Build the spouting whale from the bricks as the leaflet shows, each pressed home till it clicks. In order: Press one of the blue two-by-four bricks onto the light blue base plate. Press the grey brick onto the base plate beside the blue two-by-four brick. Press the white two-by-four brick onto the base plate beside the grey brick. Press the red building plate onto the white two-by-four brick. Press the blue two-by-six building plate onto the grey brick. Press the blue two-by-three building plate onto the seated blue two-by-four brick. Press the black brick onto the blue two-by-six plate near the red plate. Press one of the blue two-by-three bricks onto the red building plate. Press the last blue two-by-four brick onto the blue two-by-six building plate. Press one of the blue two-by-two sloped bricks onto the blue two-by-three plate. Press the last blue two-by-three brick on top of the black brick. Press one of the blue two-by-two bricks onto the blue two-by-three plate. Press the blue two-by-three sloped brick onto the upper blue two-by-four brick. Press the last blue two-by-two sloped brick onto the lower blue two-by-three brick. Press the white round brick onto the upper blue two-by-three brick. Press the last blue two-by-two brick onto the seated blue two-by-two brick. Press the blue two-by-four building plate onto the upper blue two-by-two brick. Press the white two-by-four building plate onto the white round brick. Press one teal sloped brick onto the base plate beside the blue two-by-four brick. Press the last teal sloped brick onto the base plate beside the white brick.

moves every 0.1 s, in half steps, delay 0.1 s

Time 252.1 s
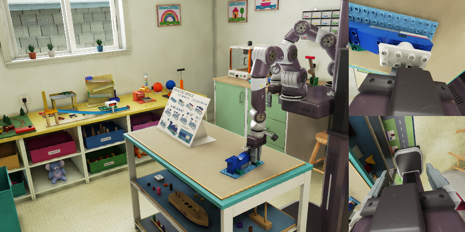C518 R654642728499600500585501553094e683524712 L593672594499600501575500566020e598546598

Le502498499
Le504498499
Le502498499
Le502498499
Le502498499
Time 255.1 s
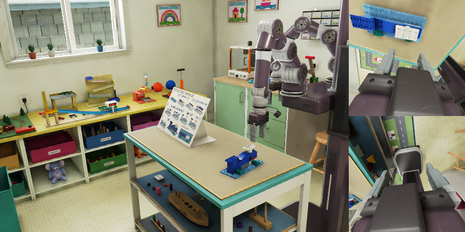C518 R654635728499600500585501553094e684515712 L594641592498600501575500566060e606514602

R498450499e504450499 L498452499e505448503
R498458499e498454501 L498458499e500454500
R498468499e495460503 L498468499e495462495
R498482501e495474503 L498482501e493476496
hold
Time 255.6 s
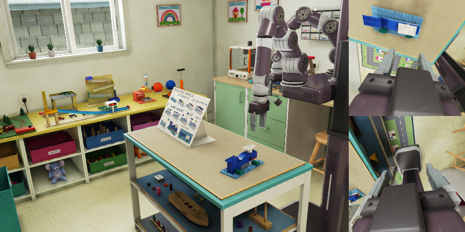C518 R654623728499600500585501553094e683505712 L594629592498600501575501566060e605503601

R498500499
R498500499
L499502498
hold
hold
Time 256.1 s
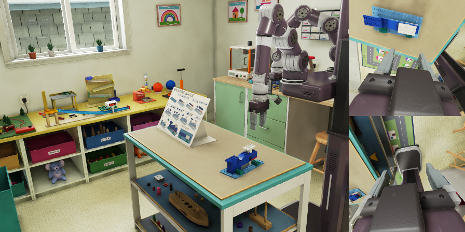C518 R654623728499600500585501553094e683504712 L594628592498600501575500566060e605503601

hold
hold
hold
hold
hold
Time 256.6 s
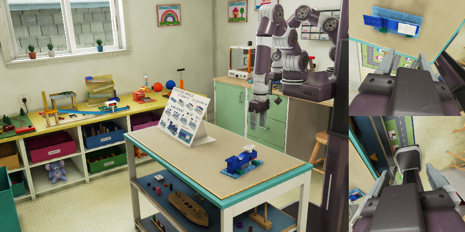C518 R654623728499600500585501553094e683504712 L594628592498600501575500566060e605503601

done
